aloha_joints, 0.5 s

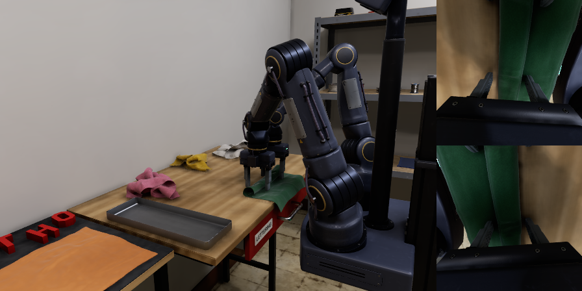R joints -42 21 -16 118 -16 52 -52, 347 -81 817, 0 0 -100, 100 0 0, 64. L joints -34 24 -1 115 -20 54 -43, 347 47 817, 0 0 -100, -100 0 0, 64. Torso joints 358. Base. Camera -106 1013 1219, 52 -82 -24, -85 -53 -3
[-0.595, 0.427, -0.014, 2.004, -0.350, 0.938, -0.753, 0.58, -0.736, 0.371, -0.272, 2.056, -0.272, 0.906, -0.906, 0.58, 0.358, 0.000, 0.000, 0.000]

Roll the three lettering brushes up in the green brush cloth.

[-0.594, 0.430, -0.015, 2.009, -0.351, 0.931, -0.752, 0.55, -0.734, 0.376, -0.271, 2.060, -0.273, 0.898, -0.905, 0.55, 0.358, 0.000, 0.000, 0.000]
